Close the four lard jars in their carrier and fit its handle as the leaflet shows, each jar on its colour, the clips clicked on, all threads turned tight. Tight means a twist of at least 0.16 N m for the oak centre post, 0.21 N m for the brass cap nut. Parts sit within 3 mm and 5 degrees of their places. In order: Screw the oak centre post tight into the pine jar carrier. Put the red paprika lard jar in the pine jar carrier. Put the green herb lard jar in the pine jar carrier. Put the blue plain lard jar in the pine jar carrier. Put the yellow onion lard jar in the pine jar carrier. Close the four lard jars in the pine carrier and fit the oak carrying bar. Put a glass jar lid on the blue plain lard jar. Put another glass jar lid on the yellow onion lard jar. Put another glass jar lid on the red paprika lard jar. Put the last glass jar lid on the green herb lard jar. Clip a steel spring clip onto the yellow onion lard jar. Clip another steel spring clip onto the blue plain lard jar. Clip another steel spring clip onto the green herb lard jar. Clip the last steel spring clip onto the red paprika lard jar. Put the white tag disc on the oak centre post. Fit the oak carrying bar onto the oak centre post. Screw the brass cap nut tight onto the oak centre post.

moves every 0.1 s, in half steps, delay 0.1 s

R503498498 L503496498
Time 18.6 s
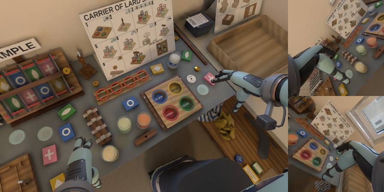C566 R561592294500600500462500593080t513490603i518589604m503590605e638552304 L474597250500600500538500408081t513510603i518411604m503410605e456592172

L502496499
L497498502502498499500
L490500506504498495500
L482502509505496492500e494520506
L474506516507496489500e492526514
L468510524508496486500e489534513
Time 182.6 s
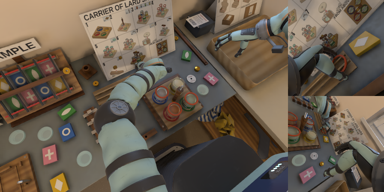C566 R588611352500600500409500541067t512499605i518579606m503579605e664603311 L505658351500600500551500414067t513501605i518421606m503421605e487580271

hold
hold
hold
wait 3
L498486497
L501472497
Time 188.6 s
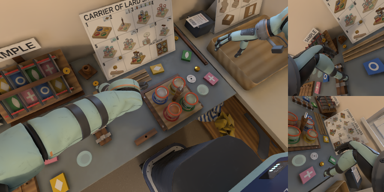C566 R588611352500600500409500541067t512499605i518579606m503579605e664604312 L472627304500600500580500440072t513503605i518418606m503419605e451550237

L406526461498478501500e482512455
L406524461500480500500e486512457
L405528460500480500500e487516459
L404524462501480502500e490512464
L406526461501480502500e491514466
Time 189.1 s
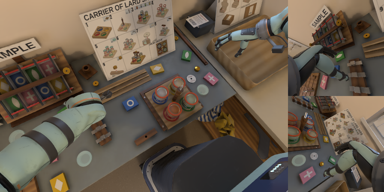C566 R588611351500600500409500541067t512499605i518579606m503579605e664603311 L445635293500600500590500457072t513503605i518418606m503419605e445552223

L406524461501480502500e493514469
L406524461501480502500e495512477
L408524460500480500500
L408526460500480500500
L415532465501480502500
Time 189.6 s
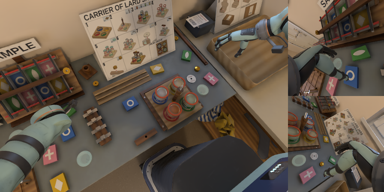C566 R588611351500600500409500541067t512499605i518579606m503579605e664603311 L418643283500600500597500475072t513503605i518418606m503419605e443556215

L428536471501484502500
L456536482499490503500
L484532493
L499518498
hold
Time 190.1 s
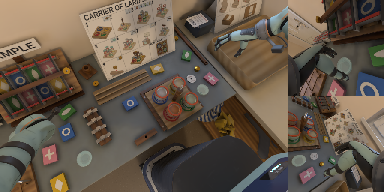C566 R588611351500600500409500541067t512499605i518579606m503579605e664603311 L405653277500600499599500486072t513503605i518418606m503419605e443563216

hold
hold
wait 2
L503498501
hold
hold
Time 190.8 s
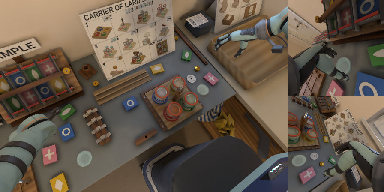C566 R588611351500600500409500541067t512499605i518579606m503579605e664603311 L405653278499600500599501486072t513503605i518418606m503419605e443564216

hold
L502504499502500499500
L502510499
L499514498
L499514498
L501516497e503508512
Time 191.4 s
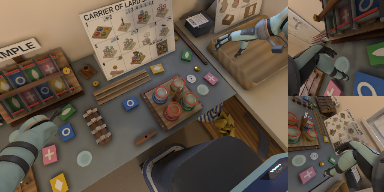C566 R588611351500600500409500541067t512499605i518579606m503579605e664603311 L405656278500600500599500485072t513503605i518418606m503419605e443566217

L502516499
L502508499
hold
hold
hold
L502498499
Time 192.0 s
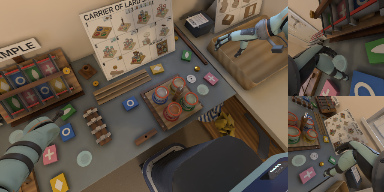C566 R588611351500600500409500541067t512499605i518579606m503579605e664603311 L405659278500600500599500485072t513503605i518418606m503419605e444567219

Lt500496500i500504500m500505500
Lt500490500i500510500
Lm500505500
Lt500498499i500503499m500505500
Lt500498499i500502499m500505500
Lt500493500i499505500m500502500
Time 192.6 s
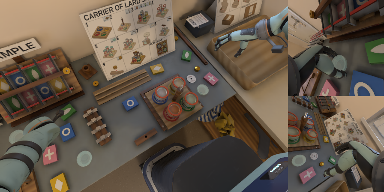C566 R588611351500600500409500541067t512499605i518579606m503579605e664603311 L405659278500600500599500486056t513495605i518427605m503425605e444567219

Lt501473497i499518499m500509499
Lt503459490i499527496m501514498
L501486497t502467493i499522497m501511498
L502466499t502475496i499517498m501508499
L520450506500506500500t501483498i499512499m500505499
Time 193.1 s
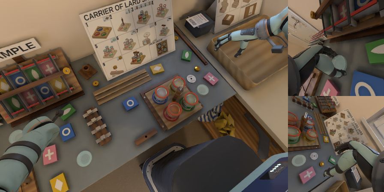C566 R588611351500600500409500541067t512499605i518579606m503579605e664603311 L405658277500600500599500486050t513492605i518429605m503428605e444567218

L553446517499514498500t501488499i500508500m500503500
L578454525499522498500t501492500i500506500m500502500
L593466530500526500500t500495500i500504500m500501500
L603476533500530500500t500494500i499505500m500502500e503482512
L604480535499530498500t501487499i499508499m500504499
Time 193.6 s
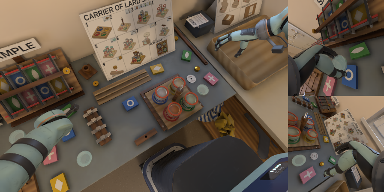C566 R588611351500600500409500541067t512499605i518579606m503579605e664603311 L423647284500600500595500468053t513493605i518429606m503427605e443559215

L604478535499530498500t501478497i499514498m501507499
L604478535500530500500t502474496i499517498m501509499
L603478533500530500500
L603480533499528498500t501481497i500513498m500507499e510496543
L603480533501528497500t501486498i500510499m500505499e514492550
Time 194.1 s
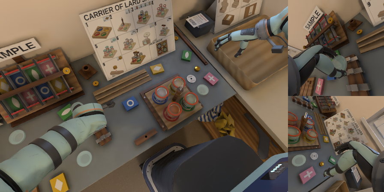C566 R588611351500600500409500541067t512499605i518579606m503579605e664603311 L452641294499600500582500442051t513492605i518430605m503428605e444558222

L603478533501530497500t500490499i500507499m500503499e515496547
L603476533500530500500t500492500i499505500m500502500
L601478532500530500500t500494500i499504500
L601480532499530498500t500495500i499503500m500501500
L601480534499528498500m501502500e533500562
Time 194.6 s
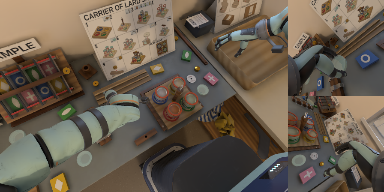C566 R588611352500600500409500541067t512499605i518579606m503579605e664603312 L480636304500600500562500422053t513494605i518429605m503428605e449557236

L601478534502528499500t501492500i500505500m501503500e539496563
L600478533502530499500t501489500i500507500e537494557
L599480531500530500500m500504500
L600478533500530500500
L597484532501528497500t500488499i499508499
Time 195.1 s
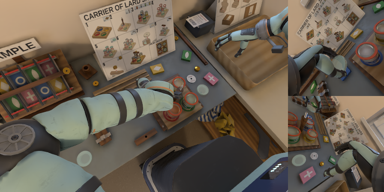C566 R588611352500600500409500541067t512499605i518579606m503579605e664603311 L508631314499600499538500407052t513493605i518429605m503428606e460556253

L590494529502526499500t500487499i499509499m500505499
L566508520502520499500t500486499
L533524508502510499500t501488499i500508500e520520518
L509524499t501489499i500507500m501503499
Lt500491500i500506500
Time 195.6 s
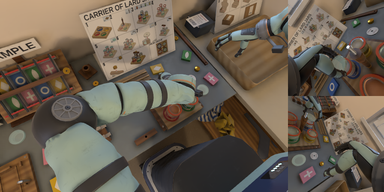C566 R588611352500600500409500541067t512499605i518579606m503579605e664603311 L526634320500600500521500402052t513493605i518429605m503428605e471559264

L498500497m500503500
Lt500492500i499505500
Lt500489499i499506500
L499496498t501485498i499510499m500505499
Lt501483498i500511499m501506499
